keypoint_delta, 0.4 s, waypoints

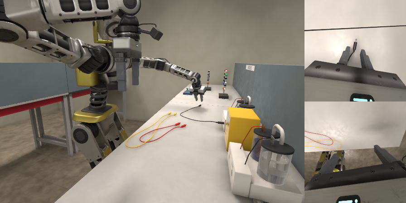R -66 63 482, 0 100 0, -19 0 -98, 110. L 374 289 1269, 31 86 40, 79 0 -61, 32. Base. Camera 350, 0 23 97, 100 0 0

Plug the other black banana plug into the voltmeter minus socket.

R500500500 L513544515500500501499500500
